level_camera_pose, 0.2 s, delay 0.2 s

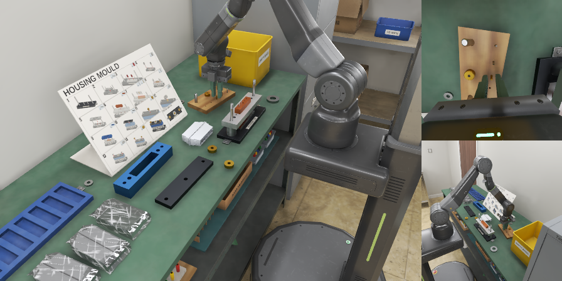R 9 720 1312, 0 100 0, 88 0 -47, 16. Base. Camera 761, -1 59 81, 100 2 0
R502680578500600500588500453016 B500500500

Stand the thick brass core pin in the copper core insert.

R502682578500600500588500453016
